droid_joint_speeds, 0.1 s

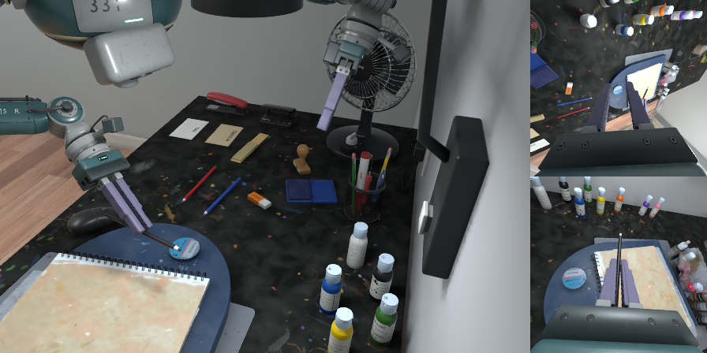R joints 48 38 -104 123 -14 -66 -108, 328 -36 167, 71 34 -61, 56 -81 19, 7. L joints 23 79 -20 100 104 -77 -117, 332 302 295, 21 -45 -87, 73 -52 45, 28. Torso joints 643. Camera 918 -72 642, -76 34 -56, 40 92 1

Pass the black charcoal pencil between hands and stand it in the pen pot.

[0.42, 0.09, -0.14, -0.02, 0.31, 0.65, -0.46, 0.92, -0.36, -0.09, -0.02, 0.15, 0.13, 0.58, 0.22, 0.64, 0.000]
